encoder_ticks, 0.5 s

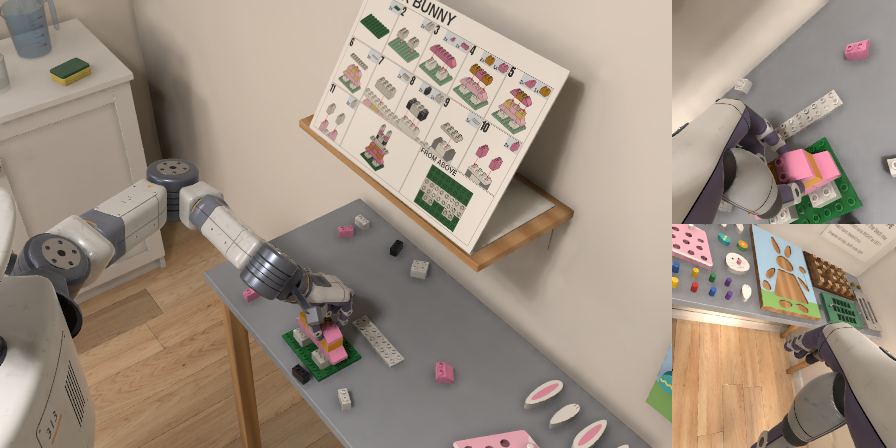R joints 68 62 -42 135 -112 102 -120, 443 -239 1027, 0 0 -100, 100 0 0, 96, tips 15 -12 123, 21 106 124, 4 106 125, -13 107 122, -28 104 102. L joints 56 64 -60 127 40 -96 85, 492 300 882, 1 0 -100, -86 -51 -1, 16, tips 15 -24 124, 15 -64 126, 7 -45 63, -10 -42 56, -22 -42 51. Torso joints 622. Base. Camera 449 -612 1944, 4 75 -66, 100 -6 0
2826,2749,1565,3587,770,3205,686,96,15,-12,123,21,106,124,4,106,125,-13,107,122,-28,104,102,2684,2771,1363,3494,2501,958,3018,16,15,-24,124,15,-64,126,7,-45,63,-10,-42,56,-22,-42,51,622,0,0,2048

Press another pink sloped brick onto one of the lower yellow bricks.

2827,2749,1566,3587,771,3206,686,96,15,-12,123,21,106,124,4,106,125,-13,107,122,-28,104,102,2688,2770,1367,3497,2511,950,3015,19,15,-21,124,15,-68,126,7,-45,63,-10,-42,57,-21,-42,51,622,0,0,2048
